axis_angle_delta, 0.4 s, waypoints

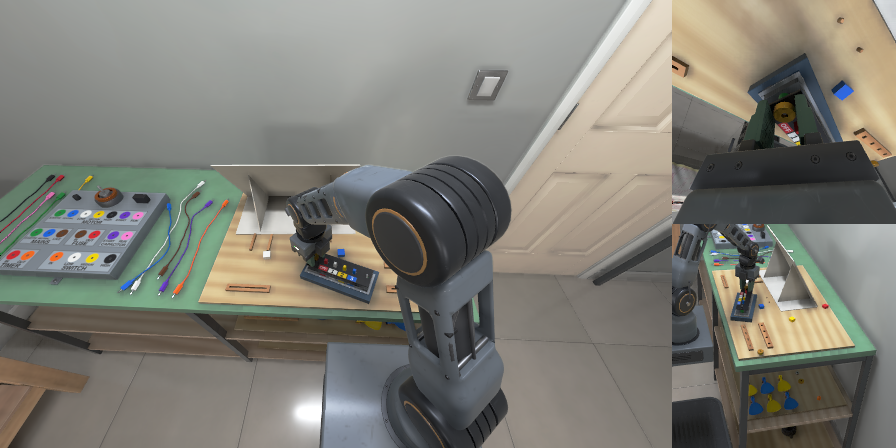R 385 244 84, 0 0 -100, 77 -64 0, 28. Base. Head 2 50. Camera 17 169 661, 64 2 -77, 4 -100 0

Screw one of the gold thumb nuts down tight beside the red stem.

position: 0.0 0.0 0.6; rotation: 0.00 0.00 1.00 12.1
